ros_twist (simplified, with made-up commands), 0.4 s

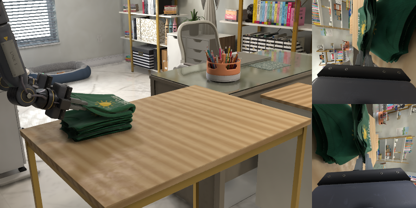R 546 -82 128, 90 18 -39, 40 0 92, 7. L 542 70 127, 91 -13 -39, -39 -3 -92, 6. Base. Camera 139 -1238 531, 49 81 -32, 85 -53 -3

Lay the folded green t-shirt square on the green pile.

right_twist: {linear: {x: -0.029, y: -0.002, z: -0.037}, angular: {x: 0.02, y: -0.12, z: 0.00}}
right_gripper: {position: 0.005}
left_twist: {linear: {x: -0.028, y: -0.001, z: -0.035}, angular: {x: 0.02, y: -0.12, z: -0.01}}
left_gripper: {position: 0.004}
cmd_vel: {linear: {x: 0.000, y: 0.000}, angular: {z: 0.000}}
